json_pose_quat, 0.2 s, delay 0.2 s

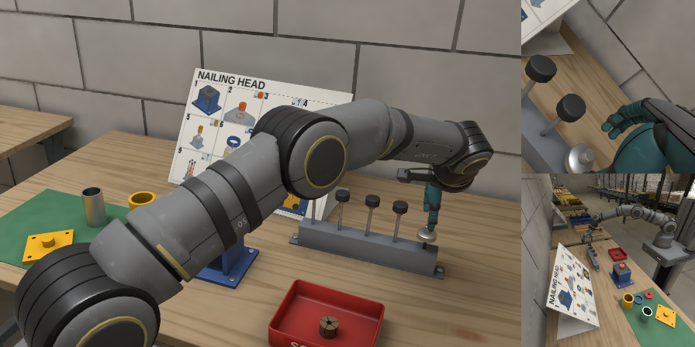R 627 -274 124, 0 0 -100, 99 10 0, 50, tips 13 8 104, 20 71 105, 6 71 106. Base. Camera -177 -264 605, 82 33 -47, 38 -92 0
{"arm": {"position": [0.627, -0.274, 0.124], "rotation": [0.001, 0.671, 0.742, 0.001], "gripper": 0.050, "thumb": [0.013, 0.008, 0.104], "index": [0.020, 0.071, 0.105], "middle": [0.006, 0.071, 0.106]}, "base": [0.000, 0.000, 0.000]}

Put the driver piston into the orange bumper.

{"arm": {"position": [0.626, -0.274, 0.104], "rotation": [0.003, 0.671, 0.742, -0.001], "gripper": 0.038, "thumb": [0.013, 0.014, 0.104], "index": [0.020, 0.064, 0.105], "middle": [0.006, 0.063, 0.106]}}
